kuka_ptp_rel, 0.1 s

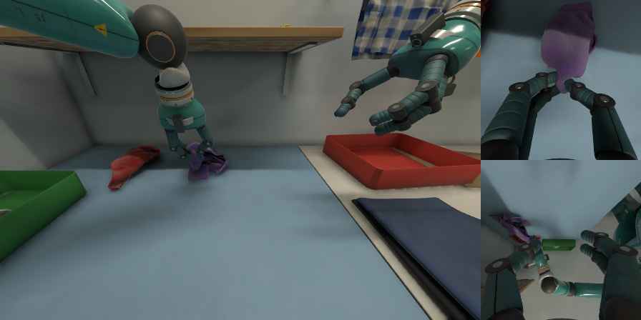R joints 77 74 -70 90 -43 69 12, 462 -196 229, -12 69 -72, -98 -17 0, 59, tips 0 -39 145, 12 38 147, -12 38 147. L joints 88 45 -85 92 -113 69 -13, 563 118 111, 37 3 -93, 9 -100 0, 1, tips 0 12 146, 12 -8 146, -12 -5 148. Torso joints 485. Base. Head 0 29. Camera 199 0 288, 88 0 -48, 0 -100 0

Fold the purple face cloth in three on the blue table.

R: PTP_REL {A1 -0.21, A2 0.08, A3 0.08, A4 0.17, A5 0.14, A6 -0.37, A7 0.03}
R: GRIP(59.8)
L: PTP_REL {A1 0.14, A2 0.23, A3 0.03, A4 0.62, A5 -0.26, A6 0.14, A7 0.47}
L: GRIP(0.0)
